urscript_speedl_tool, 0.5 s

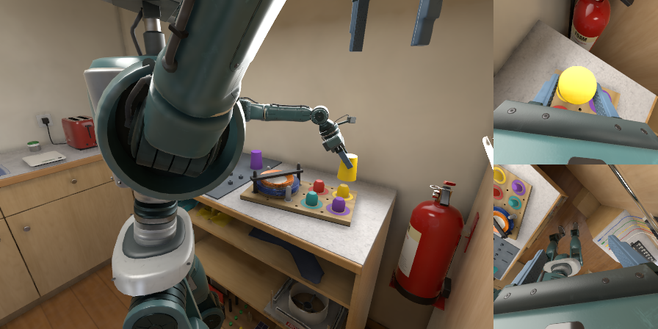R 204 -34 401, 0 100 0, 28 0 -96, 110. L 376 336 851, 54 82 -19, -32 -1 -95, 59. Base. Camera 1341, -1 37 93, 100 2 0

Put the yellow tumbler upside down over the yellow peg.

speedl(in_tool([0.000, 0.000, 0.000, 0.00, 0.00, 0.00]), a=5) # right
rq_move(0) # right
speedl(in_tool([-0.036, -0.006, 0.034, 0.01, 0.00, -0.01]), a=5) # left
rq_move(128) # left
set_base([0.000, 0.000, 0.000])
